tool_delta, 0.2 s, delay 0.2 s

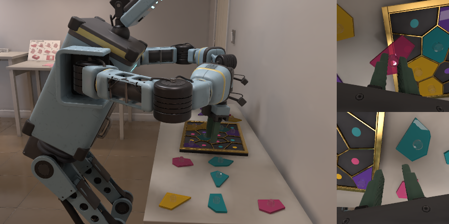R 156 393 1019, -9 100 -2, 28 1 -96, 31. L 248 393 1350, 0 100 0, -46 0 -89, 17. Base. Camera 472, 1 29 96, 100 -2 0

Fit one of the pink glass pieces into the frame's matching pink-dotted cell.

R463598502507497560500 L519578500500500563483 B500500500
